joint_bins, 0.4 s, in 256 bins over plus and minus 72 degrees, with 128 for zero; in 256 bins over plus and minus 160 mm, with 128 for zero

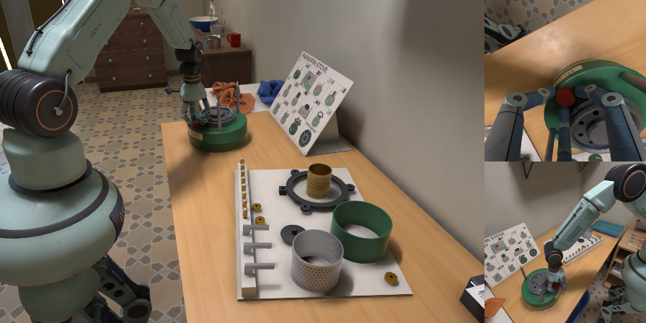R joints -49 46 92 -6 39 17, 354 419 106, 0 0 -100, 80 60 0, 35, tips 0 -26 147, 23 13 147, -22 10 146. Torso joints 315. Base. Camera 228 -729 644, 21 82 -53, 97 -26 -1

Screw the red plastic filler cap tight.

128 128 128 128 128 128 42 128 134 128 124 125 128 132 126 128 128 128 128 128
